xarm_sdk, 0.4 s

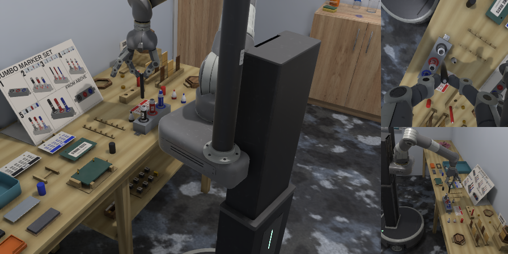R 549 -145 1046, 4 2 -100, 76 64 4, 10, tips 0 -18 176, 30 103 172, 0 15 178, -30 102 173. Camera -494 801 1717, 53 -64 -55, -75 -66 4
arm.set_servo_cartesian([548.8, -145.5, 1045.6, 177.7, 0.4, 130.1])
arm.set_gripper_position(55)
arm.move_thumb(0.0, -17.7, 176.0)
arm.move_index(30.3, 103.4, 171.7)
arm.move_middle(0.0, 15.4, 178.5)
arm.move_ring(-30.3, 102.4, 172.6)

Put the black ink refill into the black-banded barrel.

arm.set_servo_cartesian([528.3, -132.1, 1035.2, 177.9, 0.0, 132.1])
arm.set_gripper_position(0)
arm.move_thumb(0.0, -12.1, 174.1)
arm.move_index(30.3, 103.0, 171.9)
arm.move_middle(0.0, 6.6, 175.4)
arm.move_ring(-30.3, 102.3, 172.7)
